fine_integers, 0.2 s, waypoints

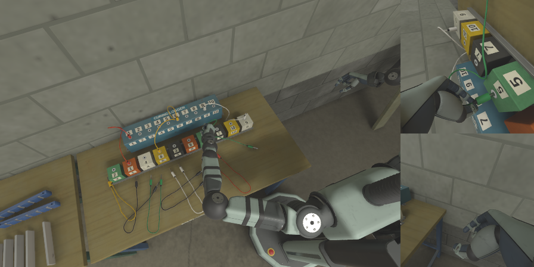R 505 -305 1074, 7 57 -82, 99 -14 -1, 15, tips 13 20 104, 12 59 106, 6 36 62, -8 34 55. L 629 367 925, 67 38 -64, -50 86 -2, 0, tips 13 -31 104, 14 -45 104, 6 -36 60, -8 -34 53. Base. Camera 113 516 1915, 45 -12 -89, -36 -93 -6
50542,-30530,107427,-20079,-17478,-6307,1534,1252,1977,10443,1245,5933,10550,562,3609,6177,-836,3395,5527,62862,36740,92528,-6034,22012,2605,0,1253,-3150,10357,1382,-4543,10433,569,-3608,6003,-816,-3398,5305,0,0,0

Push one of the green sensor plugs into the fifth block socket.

50533,-30532,107428,-20153,-17491,-6208,1596,1251,1917,10483,1242,5904,10550,559,3619,6197,-839,3423,5511,62859,36742,92539,-6002,21994,2685,0,1396,-4672,9760,1631,-3118,9834,570,-3627,5709,-814,-3394,5019,-39,32,2
